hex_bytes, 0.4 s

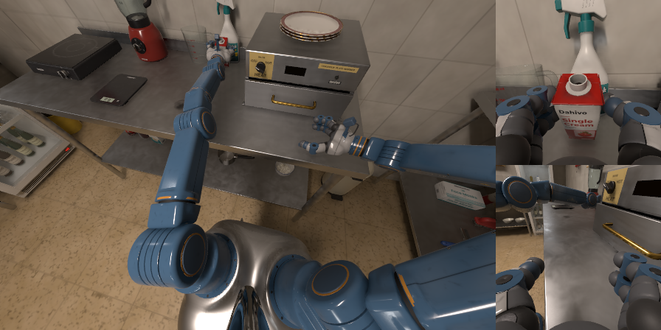R 212 406 369, -81 21 55, 56 0 83, 85, tips 0 -55 116, 15 53 117, -15 53 117. L -127 378 882, 5 0 100, 100 2 -5, 48, tips 0 37 116, 16 -34 117, -15 -34 117. Camera 494, 0 85 52, 100 0 0

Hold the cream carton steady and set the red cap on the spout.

8008008008008008004028008008008008008008008008009127FA7EB800815801B6C800800800800800800800800800
